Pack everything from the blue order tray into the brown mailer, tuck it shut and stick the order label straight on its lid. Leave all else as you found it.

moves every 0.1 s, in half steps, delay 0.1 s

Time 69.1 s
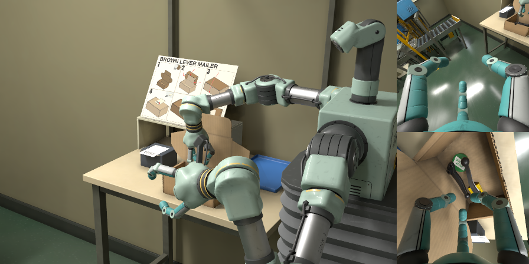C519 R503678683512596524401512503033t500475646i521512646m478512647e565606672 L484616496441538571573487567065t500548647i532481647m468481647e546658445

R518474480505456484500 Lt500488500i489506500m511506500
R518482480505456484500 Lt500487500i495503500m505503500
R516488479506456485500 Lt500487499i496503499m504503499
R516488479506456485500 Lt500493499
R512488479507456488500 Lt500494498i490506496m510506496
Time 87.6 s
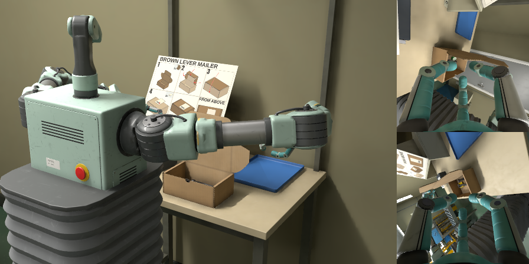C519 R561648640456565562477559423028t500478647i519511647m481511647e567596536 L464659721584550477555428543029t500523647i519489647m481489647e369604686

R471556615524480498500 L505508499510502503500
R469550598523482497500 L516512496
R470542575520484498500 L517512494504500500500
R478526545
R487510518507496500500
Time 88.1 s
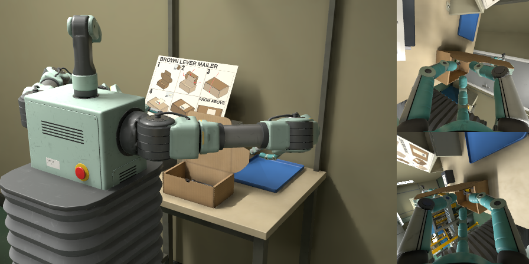C519 R555660664447555565489572431028t500478647i519511647m481511647e565608560 L465662722582553479557427538029t500523647i519489647m481489647e370605687

L499496495
hold
hold
hold
hold
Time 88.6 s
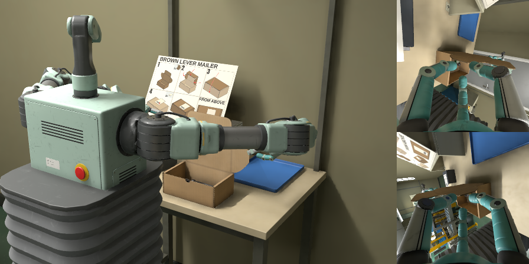C519 R554661666446553565491574433028t500478647i519511647m481511647e564611562 L466662722583553479556426537029t500523647i519489647m481489647e370605687

R498498499 L498498499
R498498499 L497498501
R498496499
hold
hold
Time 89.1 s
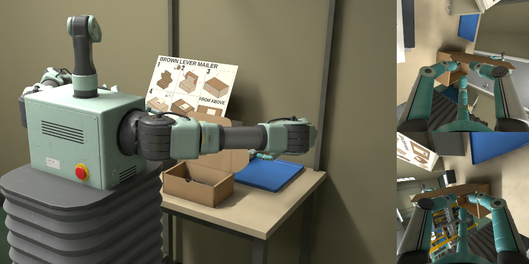C519 R554661666446553565491574433028t500478647i519511647m481511647e564611563 L466662722582553479556426537029t500523647i519489647m481489647e371605687

hold
R488506509 L513506494
R477514519 L527514490
R468524532 L543524486
R466530536 L548528484
R467528534 L546528485
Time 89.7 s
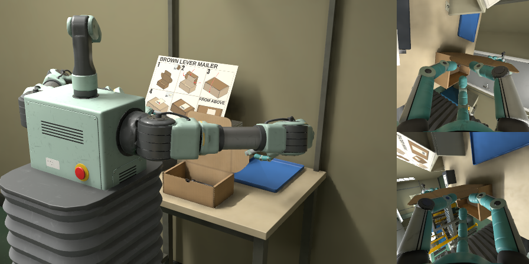C519 R551664670446553565491574433028t500478647i519511647m481511647e563613566 L470664721582553479556426537029t500523647i519489647m481489647e374607687

R472522525 L536522486
R482512515 L519512490
hold
hold
L499496497
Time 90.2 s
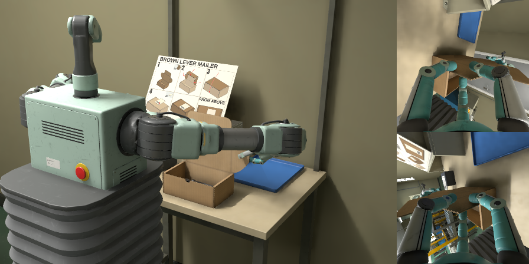C519 R546669675446553565491574433028t500478647i519511647m481511647e561616571 L477669719582553479556426537029t500523647i519489647m481489647e380610687

hold
Rt500505500i496498500m504498500 Lt500496500i496502500m504502500
Rt500506500 Lt500495500
Rt500506500i496497500m505497500 Lt500495500i495503500m505503500
Rt500506500i495497500m505497500 Lt500495500i495503500m505503500
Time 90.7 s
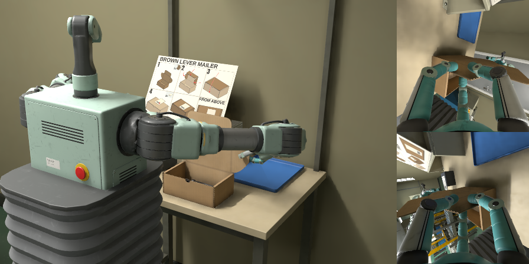C519 R546669675446553565491574433021t500483647i516510647m483510647e560616571 L477669719582553479556426537022t500519647i516491647m484491647e380610687

Rt500506500m505497500 Lt500495500i495503500m505503500
R498496496t500506500i495497500m505497500 Lt500495500i495503500m505503500
Rt500506500i495497500m505497500 Lt500495500i495503500m505503500
Rt500506500i495497500m505497500 Lt500495500i495503500m501501500
Rt500506499i494497499m501500499 Lt500495500i494503499
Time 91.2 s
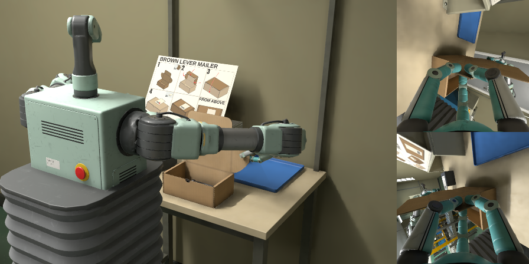C519 R546669675446553565491574433008t500490647i511506647m489507647e561616571 L477669719582553479556426537009t500512647i511494647m489494647e380610687

Rt500501499i494497499 Lt500495500i493503499m500500499
Rt500505498i494497497m508495496 Lt500498500i497501499m503502499
Rt500513493i484492490m518489490 Lt500493496i488506493m513507493
Rt500520487i476487481m527484481 Lt500486490i479511484m523513485
Rt500522485i474486478m528483478 Lt500481487i473515478m528516479
R498496496500502500500t500521486 L498496496
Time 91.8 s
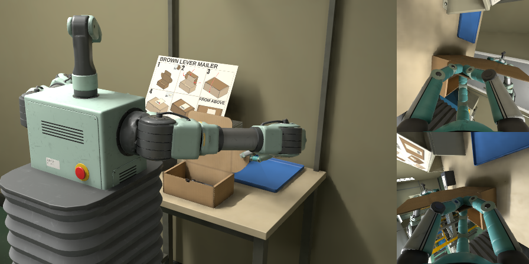C519 R546669675446553565491574433000t500495647i507503647m491506647e561616571 L477669719582553479556426537001t500506646i507497647m490495647e380610687

R494496490500510500500i475486480m527483479 L492496491500490500500t500481488
R489496482500520500500 L488496481500480500500
R483498477500532500500e517476454 L483496469500468500500
R477496473501540498500e517462454 L484496463500460500500
R472496472500544500500e514452464 L485496459500454500500
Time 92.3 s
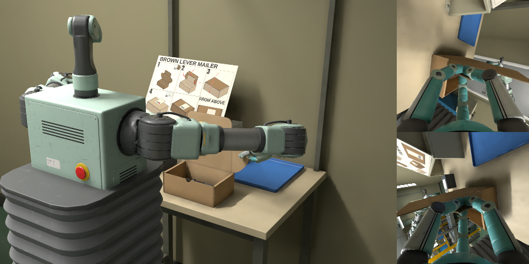C519 R545669674452553570484573434000t500495646i507503646m491506647e563614565 L476669717584553487553426542000t500506645i506498646m491495646e374608687

R467496474500546500500 L490496457500452500500
R463498481502546501500 L495498456500452500500
R461494484502546501500 L501496454500452500500
R459494488502546501500e473412567 L507494456500452500500
R461494491500548500500e473440563 L510496455500452500500
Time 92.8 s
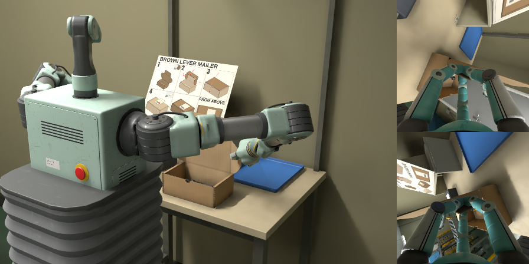C519 R539669669479552583463574444000t500495646i506503646m492506647e564597563 L474669710583553517534426558000t500506645i506498646m492494646e367600686

R460496493498548499500e477480560 L514496455500450500500e548508505
R461498496498548499500e480508555 L519498455500450500500m525515481e553528508
R459500499498546499500e482526554 L522498457501452503500
R459500504498544499500e477542560 L524500463502454501500
R461498508499542497500e479548557 L526498467502458501500
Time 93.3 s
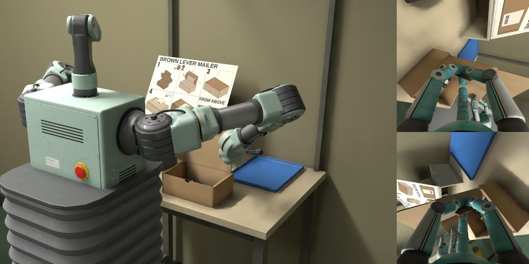C519 R533668668509552585444573461000t500496646i506504646m491506647e559592574 L476669702571553547510427567000t500506645i506497646m491495646e376600687

R463500509501540498500e472558560 L525500468503460499500
R464502507504534498500e476556553 L522502469504466498500
R468506503506524497500 L519506472507474495500
R472510496510514494500 L509510473511484493500t500482488m527515479
R475516488515506490500 L501518475518494489500
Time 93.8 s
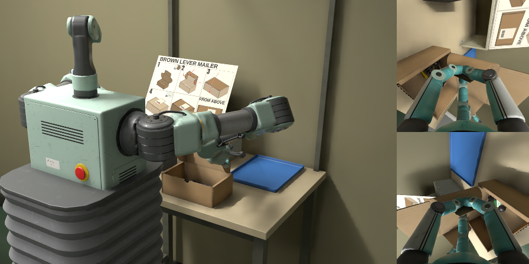C519 R527669669534551579437574479000t500496646i506504646m491505647e555602585 L480670696555551566490425566000t500505645i505497646m491495647e393607687

R477524480519502488500 L493528473521500487500
R478530478521500487500 L491532472525502484500
R480534479522498485500 L490538473526500483500
R482538478522498485500 L489540475526500483500
R486540480522498485500e484572500 L489542480525502484500
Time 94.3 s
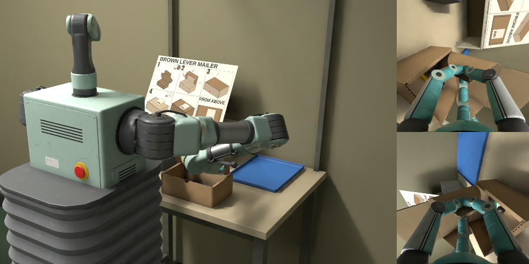C519 R523673665540536584443582492000t500496646i505504646m491505647e553617586 L478674691557534575480417553000t500506645i505497646m490496647e395623685

R489540482520496486500e485562498 L488540484524504486500
R491534488516496488500e488556493 L490536490520506489500
R493528492512496491500e493546489 L494528494517506491500
R496518495e493532492 L499518495
R498510496502498497500 L500510496
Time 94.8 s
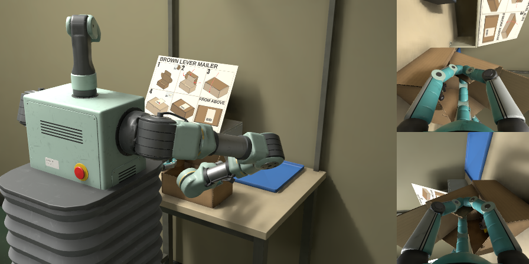C519 R521679661541519589452587504000t500496646i505504646m490505647e551631584 L476681689561514578472412538000t500505645i505497646m490496647e393636681

R498504499
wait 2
R500502500t500514491i482489485m523488483
Rt500486501i507503499m498502497
R501502498t500459503i532518503m471517502
R500500496t500446502i546526502m457526500
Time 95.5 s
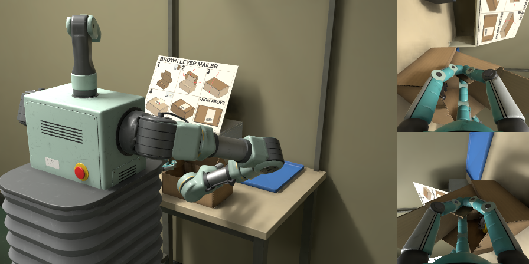C519 R521680661541517590453588505000t500495646i506504646m490505647e550632583 L475682689562512578471412537000t500505645i505497646m490496647e393638680

R495496481t500457500m459524500
R486492464t500477497i524514497m476514497
R475488444i511506498
R468484431499500502500m497502499e506524469
R470476432490504510500e510512471
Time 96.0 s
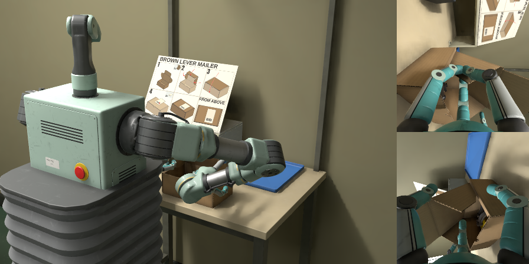C519 R519680656540518590453588504106t500438647i552530647m447531647e551634580 L475682689562512578471412537000t500505645i505497646m490496647e393638680

R475470444478506518500
R486468469468510523500
R493468492464510526500 L501502498
R501466510463510525500
R504462516463508527500e514416524
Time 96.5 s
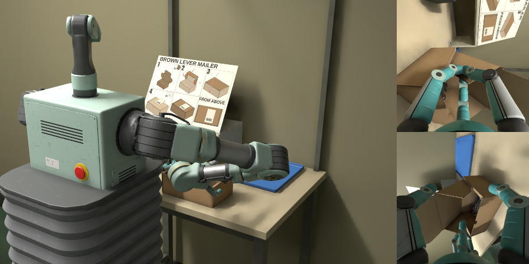C519 R515675645541538583442581492109t500438646i554531647m446531646e554634575 L475682688562512578471412537000t500505645i505497646m490496647e393638680

R503458518462506529500
R503452515466506531500
R500444507468506535500
R494432499474504538500
R486410488479502541500
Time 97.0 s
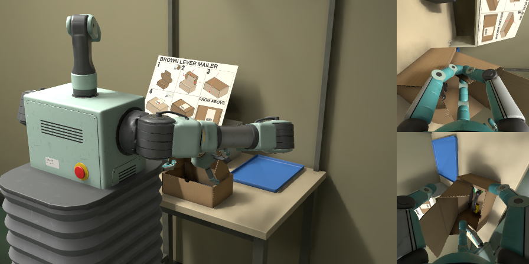C519 R516668649535564569427564477109t500438646i554531647m446531646e557614579 L475682689562512578471412537000t500505645i505497646m490496647e393638680

R479394484484504539500
R477380496486512531500
R477376519486522520500
R481384553483530509500
R483398582481534501500
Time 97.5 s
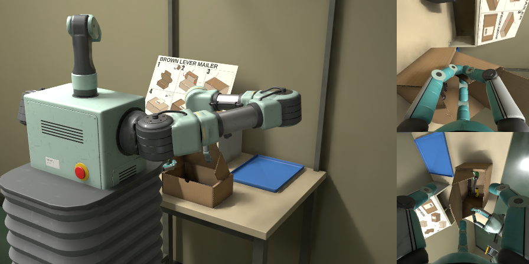C519 R512645648518581556410537476109t500438646i554531647m446531646e558591576 L476682688562512578471412537000t500506645i505497646m490496647e393638680

R481424605483536502500
R480446618488534505500
R478474626493532512500
R480498622497528517500
R479524596498524520500
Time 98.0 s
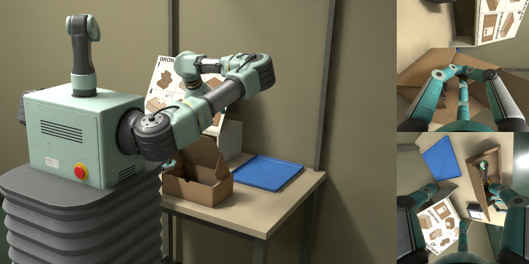C519 R508629670527587540405531496109t500438646i554531647m446531646e541574596 L475682689562512578471412537000t500506645i505497646m490496647e394638680

R480542562496520519500
R481558521493512517500
R483564493489506512500
R487558479488500509500
R487546474488500509500
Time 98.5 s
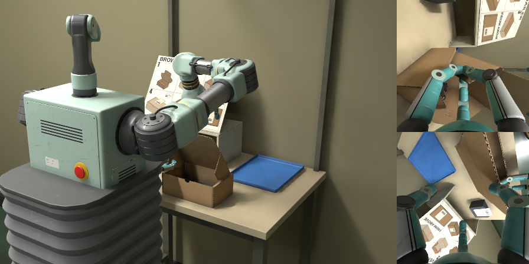C519 R503639683520593532402519508109t500438646i554531647m446531646e532581607 L475682689562512577471412537000t500505645i505497646m490496647e393638680

R488540477487500511500
R490540478485500510500
R491544483485500510500i503503499
R492548486486500508500
R494550490486500508500
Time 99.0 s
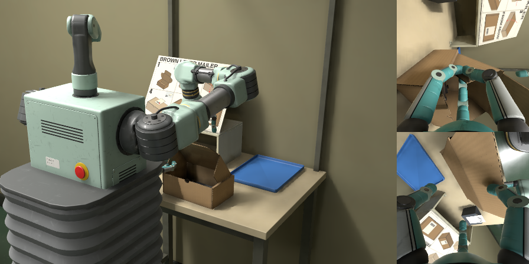C519 R500648679513597521401512506106t500438646i551529647m446531646e533586608 L476683688562513577472412537000t500505645i505497646m491495647e394638680

R498552492486498508500i505504500
R500550496486500508500i505504500
R503552499486500508500
R504550505486500508500i505504500
R507550508488500509500
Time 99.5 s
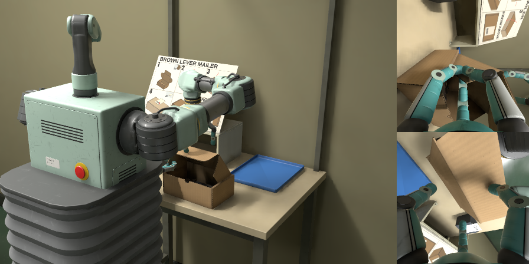C519 R500658678507599511400506505108t500438646i553531646m446531646e531594611 L476683688562513577472412537000t500505645i505497646m491495647e394638680

R509548512488500509500i503502501
R511546513488500509500i500501501
R513544517486500508500i499500501
R517540519487500506500i497498501
R518538522487500506500i496497501
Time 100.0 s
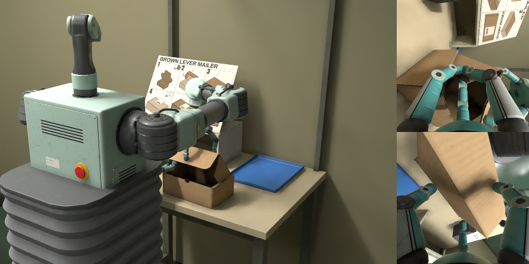C519 R501669680499600499400499504113t500438646i559535646m446531646e526603615 L476683689562513577472412537000t500505645i505497646m491495647e394638680

R518534522489500507500i494496501
R513522514i493496501
Ri492496501
Ri492496501
R504500498501500498500i492496501
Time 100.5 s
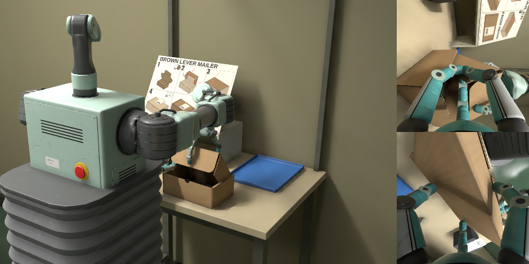C519 R504676685493599490400494505112t500438646i558533646m446531646e517609620 L476683689562513577472412537000t500505645i505497646m491495647e394638680

Ri492496501
hold
Ri493496501
Ri493496501
hold
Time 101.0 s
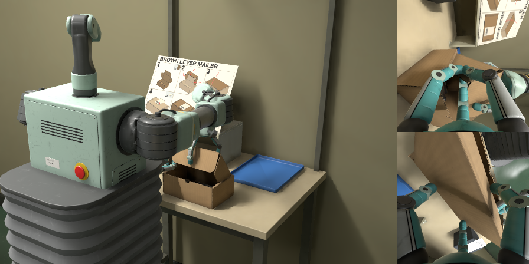C519 R504676685494599490400494505109t500438646i554532646m446531646e516609621 L476683689562513577472412537000t500505645i505497646m491495647e394638680

hold
hold
hold
Lt500485490i479513482m524513482
Lt500498496i492505492m511506491
Lt500512501i508495499m496497498
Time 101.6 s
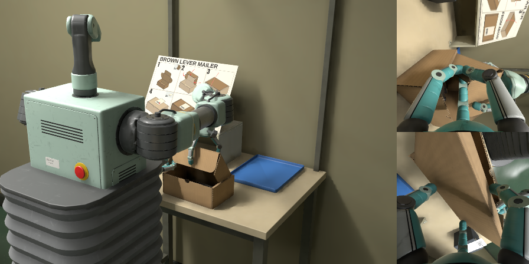C519 R504676685494599490400494505108t500438646i553531647m446531646e517609621 L476683689562513577472412537000t500505645i505497646m491495647e394638680

Lt500516502i514491501m490493500
Ri495497501 Lt500515503m489492501
Ri496497501
Rm501500500 Lt500502500m497498501
Ri498498500m502500500
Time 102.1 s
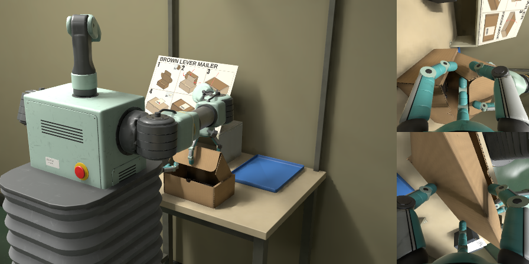C519 R504676685494599490400494505108t500438646i552530647m445531646e517609621 L476683688562513577472412537028t500523647i518489646m480489646e394638680

Ri498499500 L495496493
Rm502500501 L486494485
Ri498499500 L472492468
Ri498499500m502500501 L457490450e473520494
L444484449501496503500e465522493
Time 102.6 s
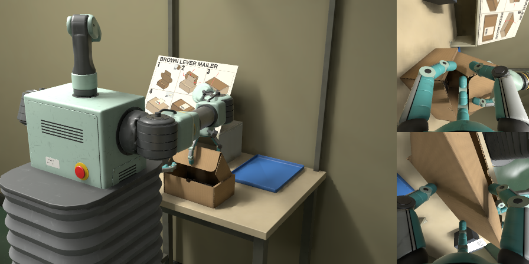C519 R504676685494599490400494505108t500438646i553530647m445531647e517609621 L473682685562513577472412538030t500522646i519488647m480488647e392639680

Ri498499500m503500500 L433478464500490512500
R501500491504502498500 L434472503498484520500
R501504482508506493500 L441472549494478527500
R500508477516508488500i498499501 L453474586492476530500e463432527
R499512474522506485500m505500501 L461480604491476532500e475414532
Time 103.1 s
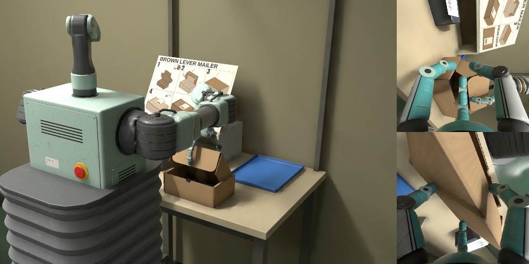C519 R504676684496600493400496507109t500438646i553531646m444531646e519609619 L458678686552522583479410537030t500522646i519488647m480488647e382640680

R495516476526502483500i498499501 L460494602492486530500
R493518480527500481500 L455516585496500528500
R490520481527500481500t500500501m505499501 L454536572502514524500e448450507
R491520483526500483500 L458546568511522520500e438482496
R493518484522500485500m505499500 L459552567522524515500e435516485
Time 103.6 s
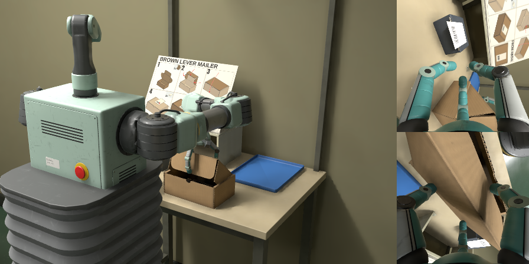C519 R503680681509599513401508509110t500437647i554532647m445532647e530608612 L449681706543534584497408539030t500522646i519488647m480488647e373624685

R494518487520500486500t500503500i496497500m505498500 L449558561530524513500e429540475
R495514488t500508500i491494500m509495500 L452558555531520511500e442548473
R495508488500500500500t500512500i486492500m514493500 L471548555525514510500e468544479
R495506488488500509500t500510500i489493501m512494501 L493530544518508506500e495532488
R495508488483500513500i492495500m509497500 L502514524
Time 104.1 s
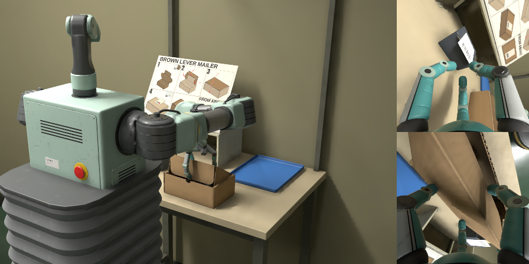C519 R502682679516596523402514510100t500441647i549529647m449527647e533608610 L441693720553522582510403520030t500522646i519488647m480488647e360630680

R495510488483500513500t500505500i496497500m505500500 L503502506
R495512488483500513500t500503500i498499500m504501500 L501498498
R495510488481500512500t500502500i499500500m502502500
R494512490480500514500t500501500i499500500
R496512491480502514500i498499499m501503500
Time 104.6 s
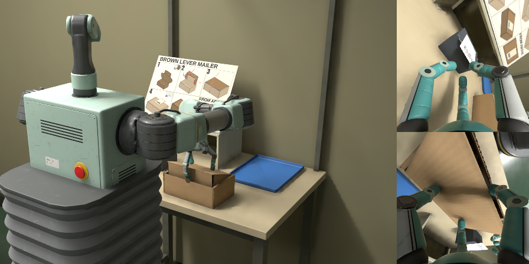C519 R501684678508599511401507509100t500443647i551530647m448525646e532609611 L441694722553520582511402517030t500522646i519488647m480488647e360633679

R496514491480502514500t500501500i498498500
R498514492480500514500t500501500m502504501
R497512494483500513500m502504501
R496510495484500512500t500500501i496498500
R496508495485500510500
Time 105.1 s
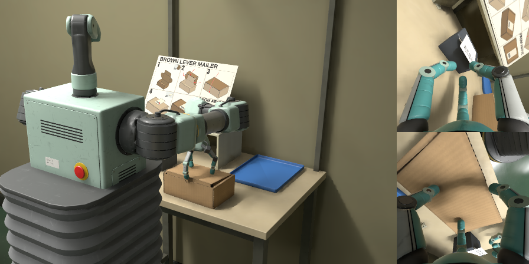C519 R501686677499600499400499509102t500443646i553530647m446526646e529612613 L441694722553520582511402517030t500522646i519488647m480488647e360633679

R496506495489498507500t500496500i501501500m501504500
Rm500503500
R499496495
R501486494497500501500
R500470496t500499500i502501500m499503500
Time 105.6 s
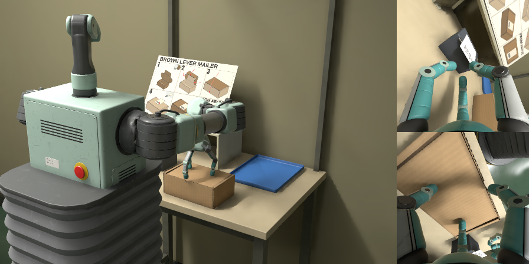C519 R500687676495600493400495509105t500439647i552530647m447530646e526613614 L441694722553520582511402517030t500522646i519488647m480488647e360633679

R499456497t500499500m499501500
R499452497
R500456496
R500468496
hold
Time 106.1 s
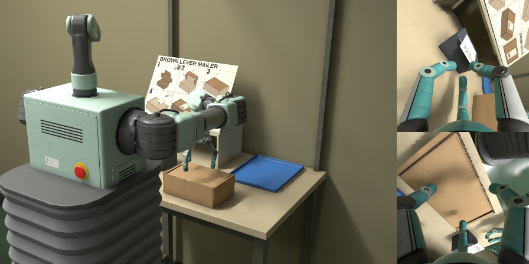C519 R500678676495600493401495509108t500438647i554531647m447531646e527609615 L441694722553520582511402517030t500522646i519488647m480488647e360633679

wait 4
R500496496
hold
R501494494 L502496497
hold
hold
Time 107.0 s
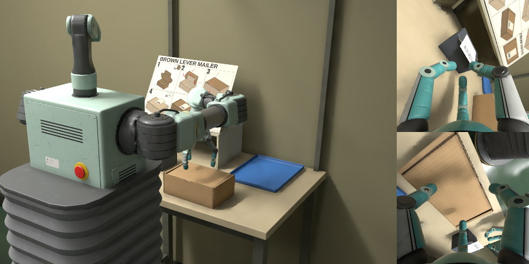C519 R500677676495600493401495509108t500438647i554531647m447531646e527607614 L441694722553520582511402517030t500522646i519488647m480488647e360633679

hold
L508496509
L518496524
L528494539
L532494544
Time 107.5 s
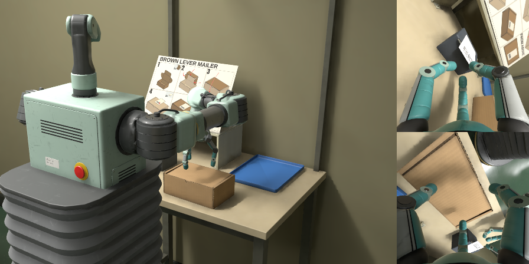C519 R500677676495600493401495509108t500438647i554531647m447531646e527607614 L443694725553520582511402517030t500522646i519488647m480488647e361632680

L530494540
L523494532
L513494517
hold
hold
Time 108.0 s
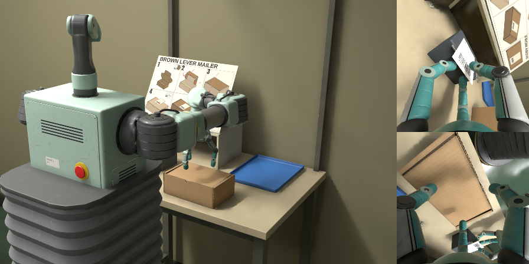C519 R500677676495600492401495509108t500438647i554531647m447531646e527607614 L448694733553520582511402517030t500522646i519488647m480488647e367632681

L499496497
hold
Lt500496500i497502500m504503500
Lt500495500i496503500m505503500
Lt500495500i496503500m505503500
Lt500495500i496503500m505503500
Lt500495500i495503500m505503500
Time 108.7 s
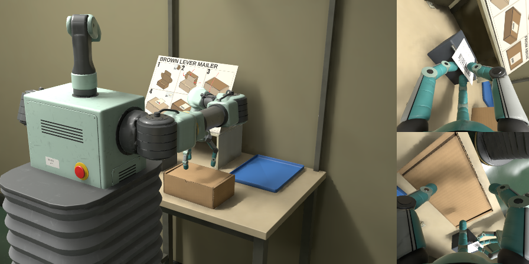C519 R500677676495600493401495509108t500438647i554531647m447531646e527607614 L448694733553520582511402517021t500518646i516491647m484491647e367632681

Lt500495500m505503500
Lt500495500i495503500m505503499
Lt500495500i495503500m506503499
Lt500495500i495503500m505503500
Lt500501500i495503500m504502500
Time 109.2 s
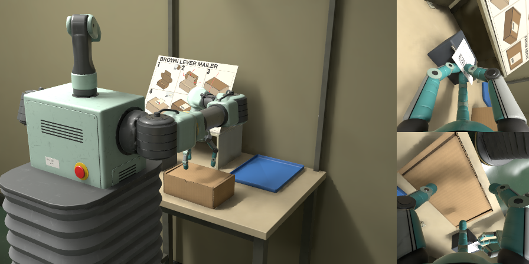C519 R500677676495600493401495509108t500438647i554531647m447531646e527607614 L448694733553520582511402517007t500511647i511494647m490495647e367632681

Lt500499499i496502499
L501498498t500492496i492505494m508505494
Lt500486493i485508489m515509489
Lt500482490i481511485m520511485
L500494496m519511486
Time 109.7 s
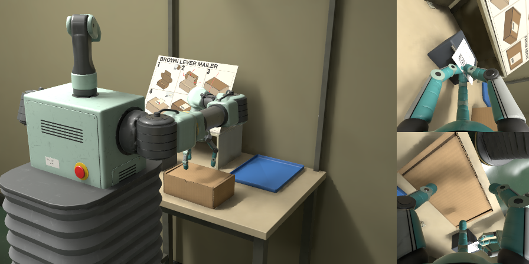C519 R500677676495600493401495509108t500438647i554531647m447531646e527607614 L448694733553520582511402517000t500509646i506497646m494497646e367632681

L499480495499500502500
L499462495e495470509
L499438495496500502500
L498422492496500502500
L500420493496500502500
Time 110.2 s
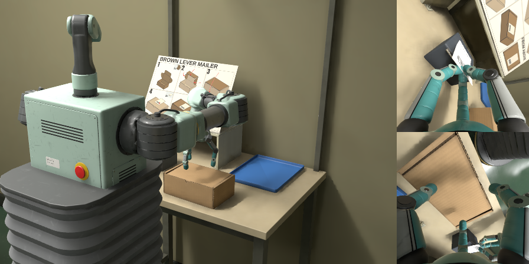C519 R500677676495600492401495509108t500438647i554531647m447531646e527607614 L448689733553522582512402518000t500508646i505497645m495497646e365627682

L500434496
L501460498499500502500
L501480498
hold
hold
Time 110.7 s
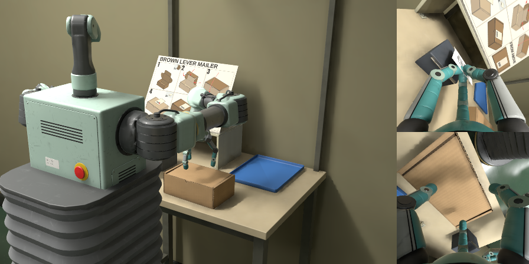C519 R500677676495600493401495509108t500438647i554531647m447531646e527607614 L448677732553524582513403520000t500508646i505497645m495497646e361619683

hold
R506484497506494506500t500505500i497498500m504497500 L510478483499498502500
R514474499515490511500t500513500i490494500m511494500 L524462466498494503500
R529480503523484516500i490494500m511494500 L548450440497490505500e544490512
R540496507528480519500i490494500m511494500 L566456418496488507500e568500514
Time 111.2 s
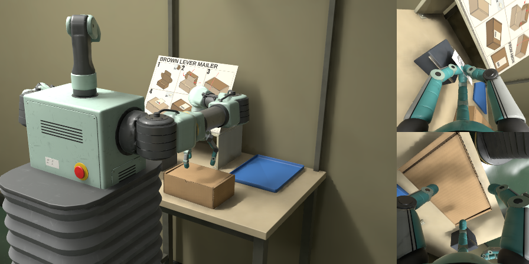C519 R501675677492600495400492506099t500443647i551529647m450529646e530607613 L449675731551525582513403521000t500508646i505497645m495497646e362618684

R548506509531476522500t500503500i490494500m511494500 L577464403493490508500e588512512
R550506510534476524500t500503500i490494500m510494500 L581474399492494507500e593522507
R550504510534476524500t500506500i490494500m510494500e543546449 L584482403489500503500e590522504
R548502509535478523500t500511500i489494500m510494500 L586488407489506498500e591524499
R545498510535478523500t500512500i489494500m510494500 L594492413496508495500e597534492
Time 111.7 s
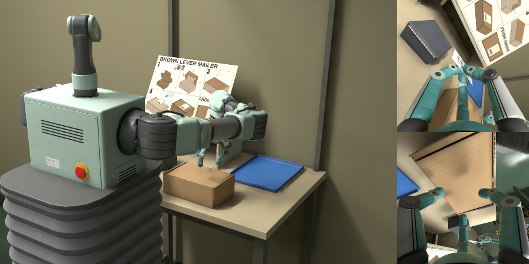C519 R509675679477596513403478488071t500452647i537521647m465521646e541615601 L463668713545531584516405526000t500508646i505497645m495497646e378621686

R539500509535478523500t500512500i489494500m510494500 L598496418504506493500e608548481
R533502507535478523500t500512500i490494500m509495500 L596504414511504493500e611560472
R527504506535478523500t500512500i495497500m504497500 L588510408513502494500e607568463
R521506503534478522500t500503499i498499499 L575520398510504494500e596572454
R515506502534478522500t500506498i491495497m509494497 L564526394506506497500
